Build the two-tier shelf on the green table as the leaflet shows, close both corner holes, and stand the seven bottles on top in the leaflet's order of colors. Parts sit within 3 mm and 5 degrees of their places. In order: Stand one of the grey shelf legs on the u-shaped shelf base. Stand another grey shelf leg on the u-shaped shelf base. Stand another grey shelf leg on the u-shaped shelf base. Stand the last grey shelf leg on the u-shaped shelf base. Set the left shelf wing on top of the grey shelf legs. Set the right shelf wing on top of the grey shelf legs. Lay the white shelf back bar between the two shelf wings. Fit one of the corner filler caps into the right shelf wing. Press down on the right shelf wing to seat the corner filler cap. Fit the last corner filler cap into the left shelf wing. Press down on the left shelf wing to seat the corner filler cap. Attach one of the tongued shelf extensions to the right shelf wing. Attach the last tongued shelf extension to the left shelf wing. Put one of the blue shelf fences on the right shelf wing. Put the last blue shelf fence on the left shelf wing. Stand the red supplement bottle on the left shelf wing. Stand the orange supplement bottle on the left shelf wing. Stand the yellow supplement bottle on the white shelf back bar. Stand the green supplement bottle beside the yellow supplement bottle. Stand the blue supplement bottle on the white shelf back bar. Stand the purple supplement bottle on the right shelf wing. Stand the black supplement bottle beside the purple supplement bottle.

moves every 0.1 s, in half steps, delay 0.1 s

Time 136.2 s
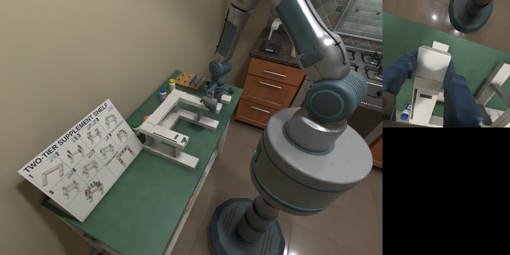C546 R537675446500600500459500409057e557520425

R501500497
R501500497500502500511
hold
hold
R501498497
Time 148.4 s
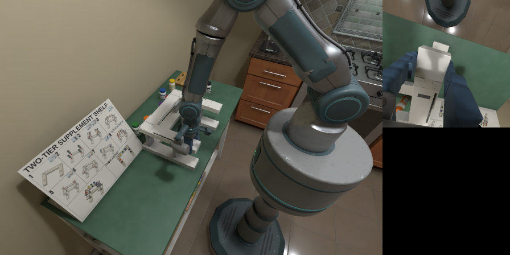C546 R507676381501600500460501409057e532520377

R503500501500500500511
hold
hold
hold
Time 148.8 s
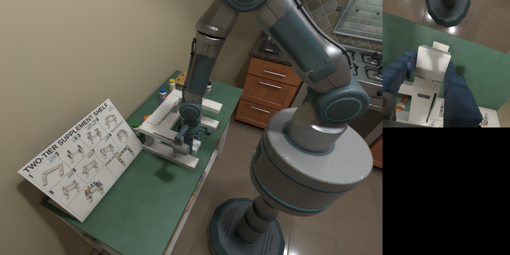C546 R507676381501600501460501408068e532520377

hold
R501488497
R500474496500500500460
R501452502500502500460
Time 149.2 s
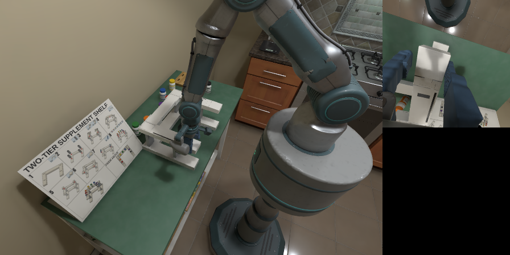C546 R506674380501600500460501409068e533518376

R503432512500506500460
R507434543500516500460
R510454577500528500476
R512478602500536500500
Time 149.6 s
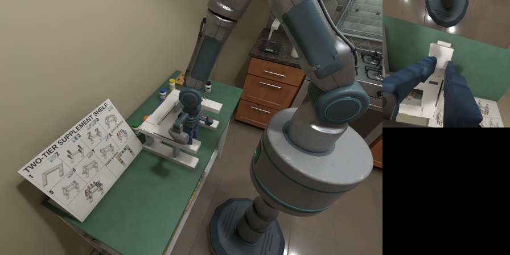C546 R507662388501600500450501413015e542510381

R511490609500538500500
R511494609500538500500
R513494607502538499500
R510494607503538500500
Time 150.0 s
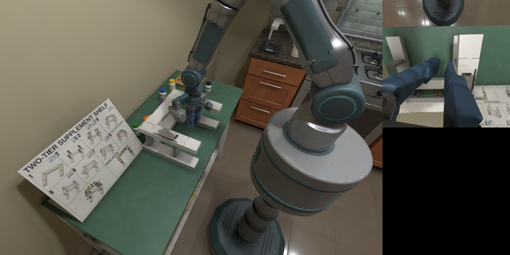C546 R509661410501600499428500430015e546510394

R512494606503538500500
R511494606503538500500
R512496603501538498500
R509496588500534500500
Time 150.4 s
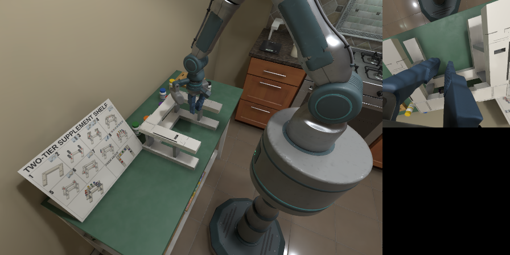C546 R511660432501600499412501452015e549513406

R506496569502526501500
R506496540503514499500
R505498515503506499500
hold
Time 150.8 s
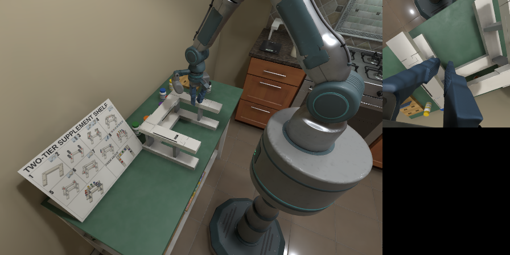C546 R511660442501600499407501464015e551515411

hold
hold
hold
R501496496
R500496496
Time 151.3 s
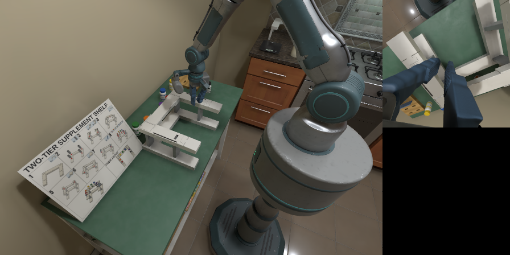C546 R511660442501600500407501464015e551515411

hold
hold
R501498496
hold
B501499500
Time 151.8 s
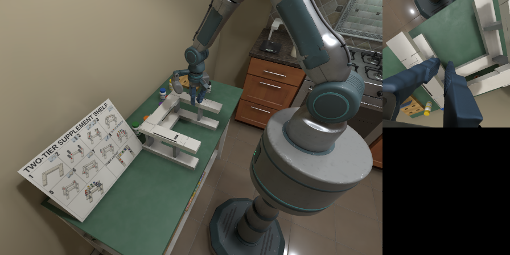C546 R511660441501600500407501464015e551515411

B504491500
B508479500
B514466500
B519455500
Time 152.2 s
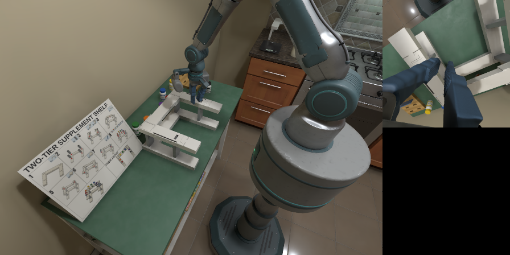C546 R512660449501600500407501464015e551515419

B522446500
B524441500
B524440500
B523443500
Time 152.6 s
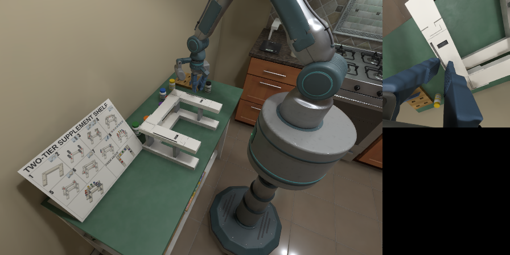C546 R513660475501600500407501464015e553515444

B521449500
B517458500
B512470500
B506484500
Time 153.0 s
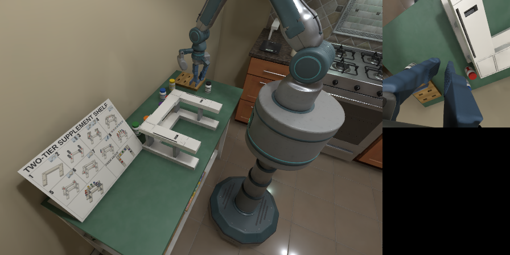C546 R515660494501600499407501464015e555514463

hold
hold
hold
hold
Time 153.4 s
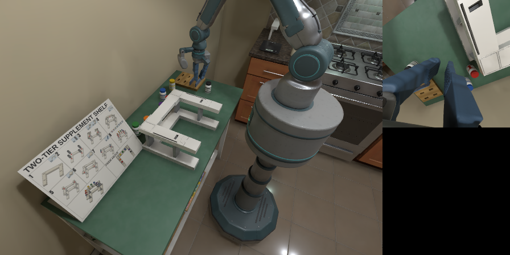C546 R515660494501600500407501463015e555514464

hold
hold
hold
R504508523500510500500
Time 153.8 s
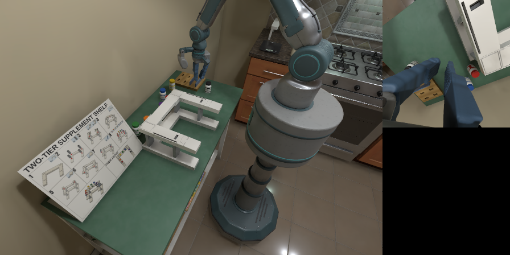C546 R515660495501600500407501464015e555515464

R507520554500520500500
R510534584500530500500
R511538600500536500500
R511542606502540500500
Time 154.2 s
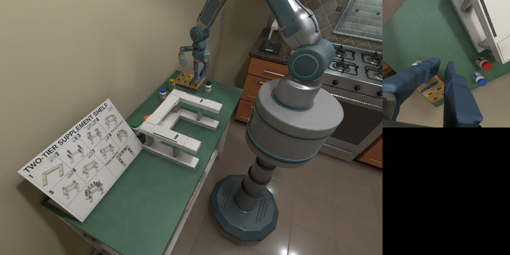C546 R516666510502600499402501482015e555523475

R512542608502540500500
R511542608502540502500
R511540606502540502500
R513542606502540500500
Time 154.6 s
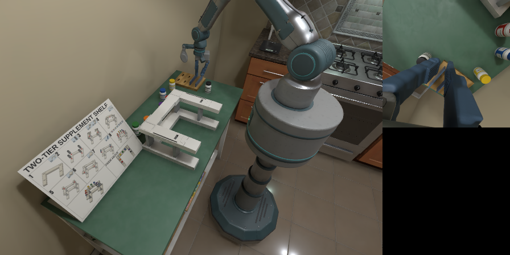C546 R518675533501600498401501511015e556536488

R510542604504538500500
R510546596504536501500
R509548580502530501500
R506550551503520501500
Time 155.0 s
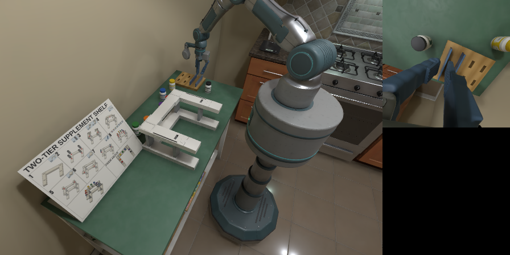C546 R520685553501600498406502535015e558553499

R501544525503510501500
R500526504
R499508498
hold
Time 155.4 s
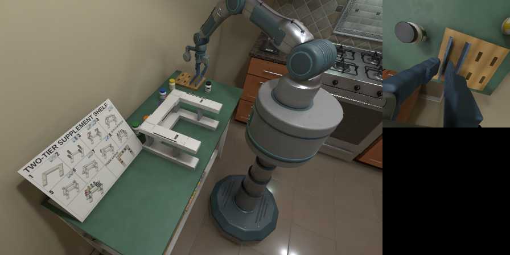C546 R520692556501600499408501540015e558560501

hold
R501516497502500499500
R501536497
R502548495
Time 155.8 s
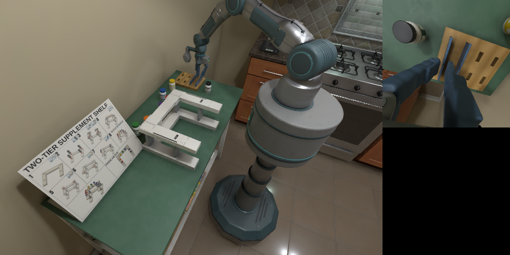C546 R520696556501600500408501540015e558563502

R501542497
R505532496
R505520496
R505508496
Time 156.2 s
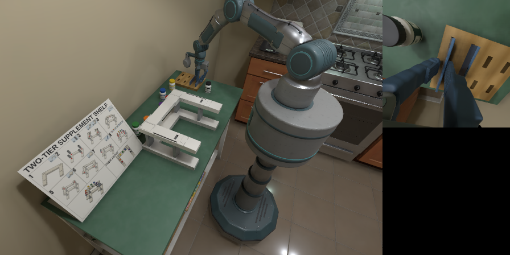C546 R521703556501600500408501540015e557569503

hold
hold
R501496497501500502485
R503496497
hold
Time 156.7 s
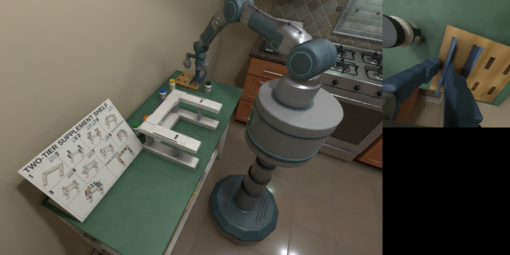C546 R521704556500600500408500540007e557569503

hold
hold
hold
R500468496
R500440491500498500500
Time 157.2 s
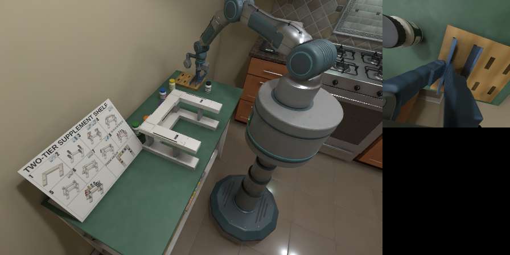C546 R521704556500600500408500540004e557567502

R499422468500484500500
R498430440499472498500
R494440425499464498500
R494454422499460498500
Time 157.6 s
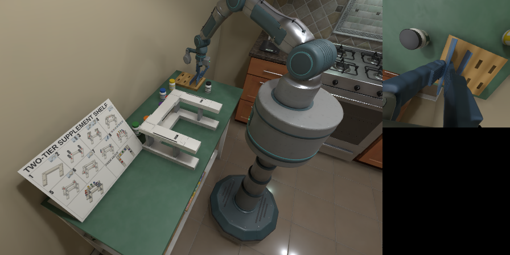C546 R521690548500600501404500527004e557550497

R495462423498460499500
R496464421498460500500
R494462422498460500500
R496462420498460500500
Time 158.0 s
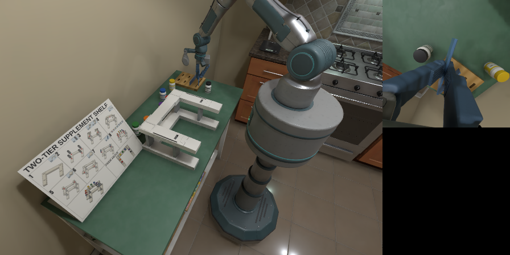C546 R520682533500600500400500498004e555538489

R494462420498462500500
R495464421498462500500
R494462422498460500500
R495462422498460499500
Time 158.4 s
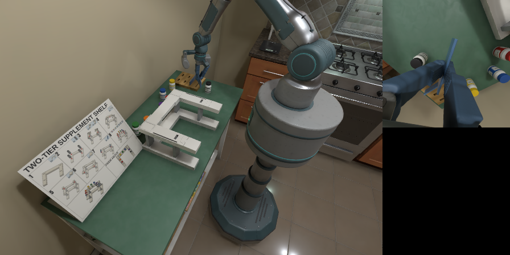C546 R518675517500600500404500471004e554528479

R495462422498462499500
R495464420498462499500
R493464420498460499500
R493464421498460499500
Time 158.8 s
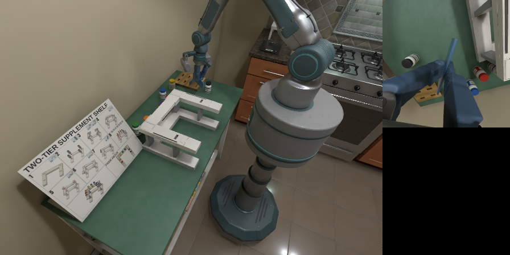C546 R517667501500600499416500445004e553519469

R495464423498460499500
R496464422498460499500
R495464421499462501500
R495466421499462501500
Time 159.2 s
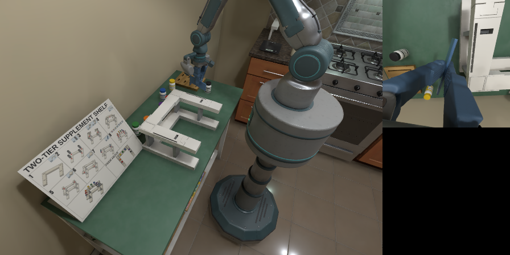C546 R516660485501600499436500423004e554512459

R496476427499462498500
R496490435499466498500
R497516455497478499500
R501534475498490501500
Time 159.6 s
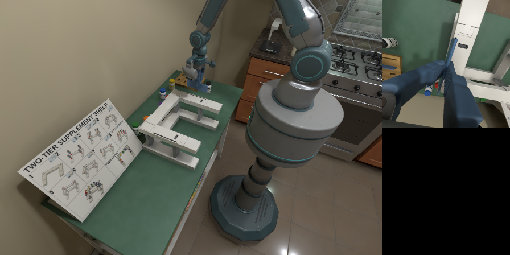C546 R515657471501600499457500410004e553509451

R501528493498496501500
hold
hold
hold
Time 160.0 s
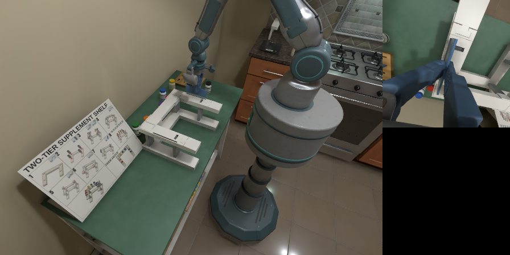C546 R514662470501600498460499408004e551511452

hold
hold
R503500501
hold
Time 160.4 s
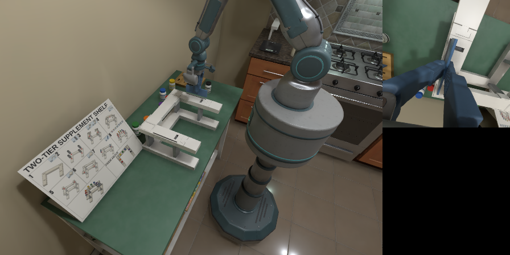C546 R514662470501600498460499408004e551512452

R503498501
hold
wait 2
R500502500501500502500
R499506503
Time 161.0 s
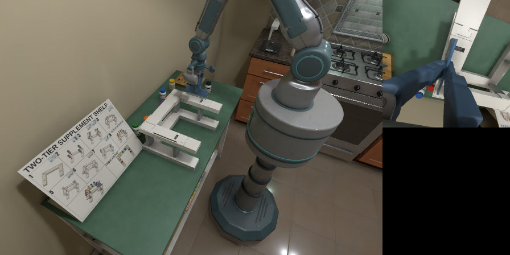C546 R514662470501600499460499408004e551512452

R499510503501500502500
R500510500
R502512499
R504514498
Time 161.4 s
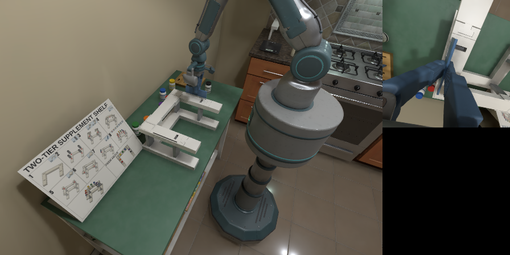C546 R514664471500600499460499408004e549514453

R502518499
R502520499
R502514499
hold
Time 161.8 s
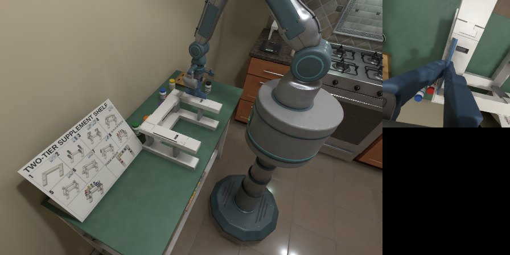C546 R514668471500600499460499408004e547516454

hold
hold
R502502499500500500510
R502502499500500500509
hold
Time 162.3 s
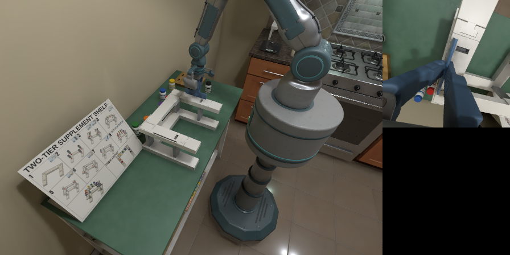C546 R514668471500600499460499408004e547516454

hold
hold
hold
R503490497
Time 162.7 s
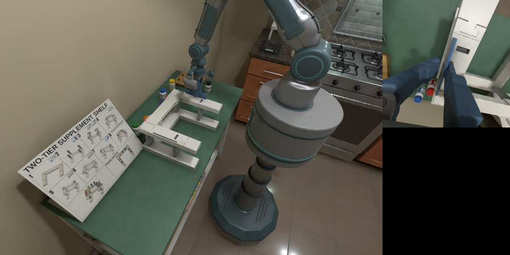C546 R514669471500600499460499408015e547516454

R500478496
R498458496501500502500
R499434498
R501430517500510500500
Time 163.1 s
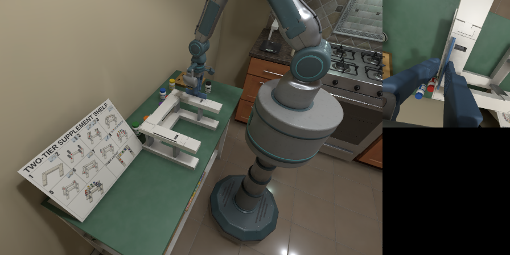C546 R514661470499600499460499408015e551511452

R500446548500524500500
R499476573499536498500
R499498582499540498500
R498514582500540500500
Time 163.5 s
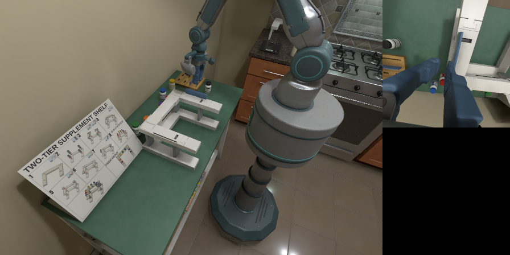C546 R513655483500600499441499419015e556510457

R499522578503540500500
R499526578503540500500
R500528579501538499500
R500530579501538498500
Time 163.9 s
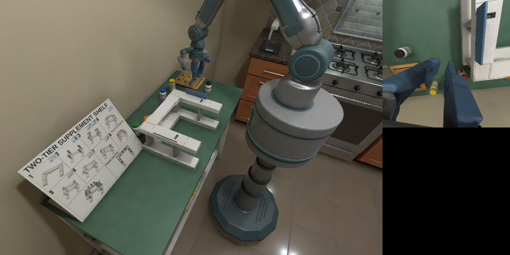C546 R512660499500600499421500439015e554517467

R498530579502540501500
R498530577502540501500
R498528579502538501500
R499528579503538499500
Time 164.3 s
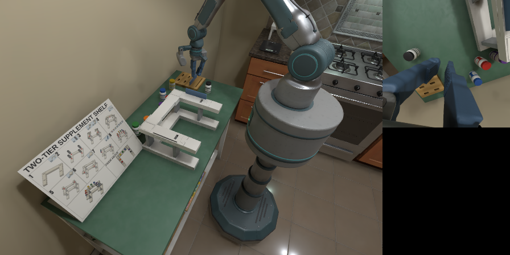C546 R512667516500600499407500464015e553526477

R498528578502540501500
R498528577502540501500
R497528577502538500500
R497528576502538500500
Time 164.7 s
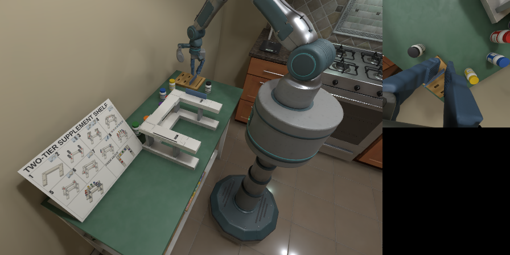C546 R511674533501600499400501491015e553538486

R498528576502540500500
R499528576502540500500
R499530576502538500500
R498534575502536500500
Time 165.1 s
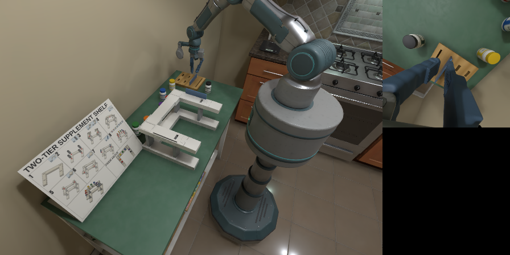C546 R510680549501600499402501520015e554551495

R498538570504536501500
R498542552502528501500
R500546530503516501500
R500536511503506501500
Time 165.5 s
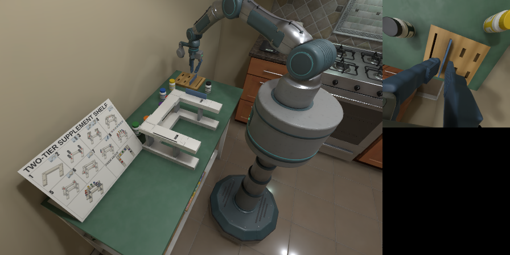C546 R510690561501600499408502539015e554567500

R498516501503502501500
hold
hold
hold
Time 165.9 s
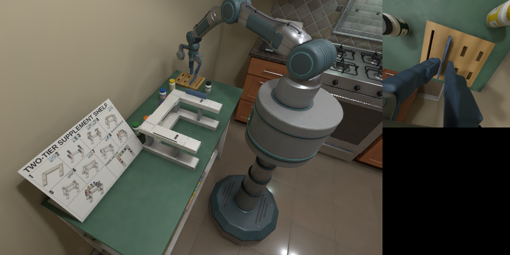C546 R509692562501600500408501540015e554569501

hold
hold
R502496495
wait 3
R504516494
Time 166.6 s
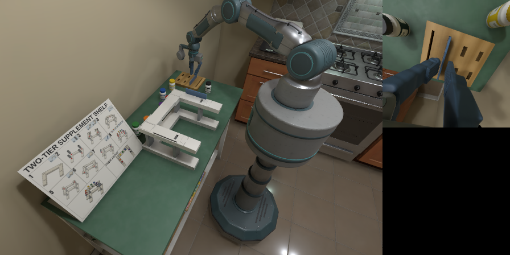C546 R510692561501600500408501540015e554569501

R506536493
R506548493
R503542497
R505532496
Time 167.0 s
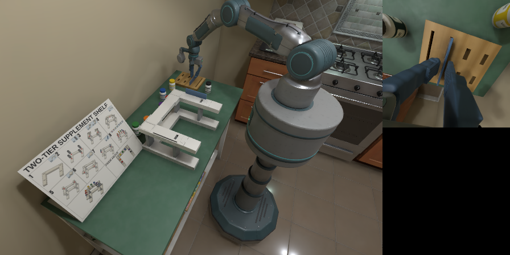C546 R510699561501600500408501540015e554575501

R507520495
R505508496
hold
hold
